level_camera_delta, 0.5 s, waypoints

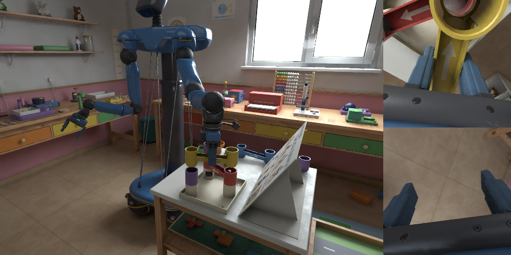R -789 489 1340, -51 79 -34, -83 -56 -5, 94. L 75 381 752, 0 100 0, -2 0 -100, 38. Base. Camera 543, 0 32 95, 100 0 0

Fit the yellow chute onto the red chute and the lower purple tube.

R500500500 L500526501500500500462 B500500500
